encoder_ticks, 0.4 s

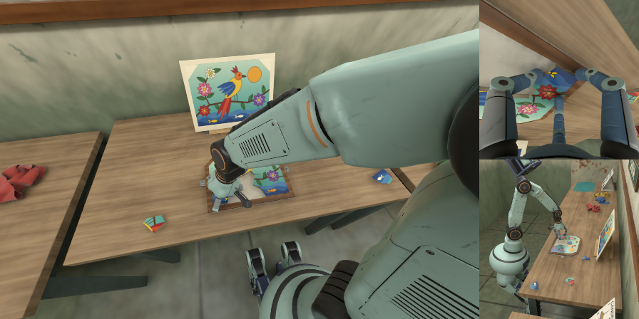R joints -32 2 131 4 30 -68, 280 222 30, 5 19 -98, -9 98 18, 58, tips 0 -38 147, 32 18 146, -32 18 147. Torso joints 172. Base. Head -10 55. Camera 50 197 561, 57 -10 -82, -17 -98 0
1686,2070,3538,2099,2389,1279,58,0,-38,147,32,18,146,-32,18,147,172,0,0,2048,1933,2673

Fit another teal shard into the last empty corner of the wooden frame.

1680,2075,3534,2098,2386,1284,58,0,-37,146,32,19,147,-32,18,147,172,0,0,2048,1934,2673
